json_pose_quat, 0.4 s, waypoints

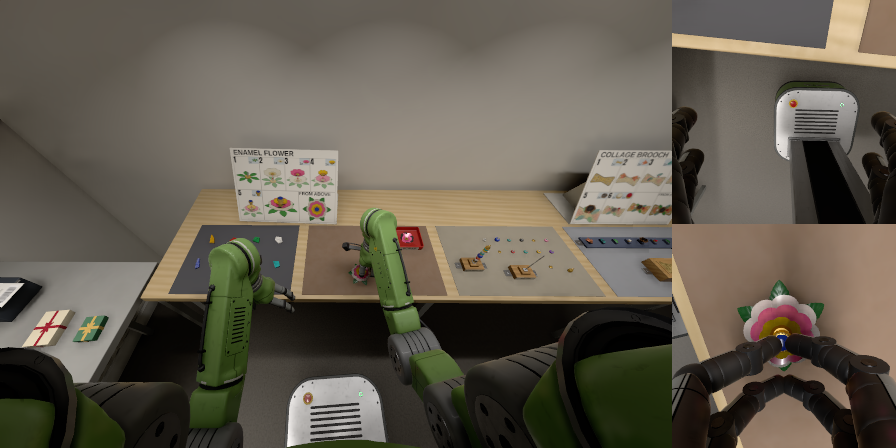R 470 -135 42, 1 1 -100, 98 -21 1, 2, tips 18 -9 143, 18 9 145, -18 4 145, -18 -5 145. L 343 182 104, 0 0 -100, 0 -100 0, 126, tips 18 74 147, 18 -74 147, -18 -74 147, -18 74 147. Base. Camera 106 -4 748, 63 -4 -78, -6 -100 0
{"right": {"position": [0.470, -0.135, 0.042], "rotation": [0.002, -0.779, -0.627, -0.007], "gripper": 0.002, "thumb": [0.018, -0.009, 0.143], "index": [0.018, 0.009, 0.145], "middle": [-0.018, 0.004, 0.145], "ring": [-0.018, -0.005, 0.145]}, "left": {"position": [0.343, 0.182, 0.104], "rotation": [0.001, 1.000, 0.000, 0.000], "gripper": 0.126, "thumb": [0.018, 0.074, 0.147], "index": [0.018, -0.074, 0.147], "middle": [-0.018, -0.074, 0.147], "ring": [-0.018, 0.074, 0.147]}, "base": [0.000, 0.000, 0.000]}

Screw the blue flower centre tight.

{"right": {"position": [0.463, -0.135, 0.035], "rotation": [0.001, -0.863, -0.505, -0.002], "gripper": 0.000, "thumb": [0.019, 0.011, 0.133], "index": [0.018, -0.023, 0.125], "middle": [-0.018, -0.031, 0.121], "ring": [-0.018, 0.030, 0.122]}}
